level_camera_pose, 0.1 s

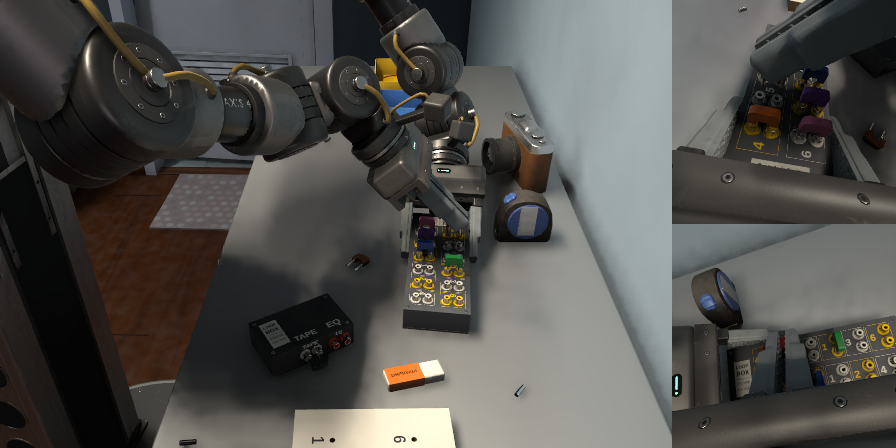R 136 442 661, 67 73 -10, -15 0 -99, 5. L 121 502 673, -14 46 -88, -99 0 15, 75. Camera 522, -1 56 83, 100 3 0
R534611415567573490485500401005 L530625418486546412401500515075

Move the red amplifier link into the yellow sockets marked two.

R532608411567573489485500401000 L530627418487546412401500515065
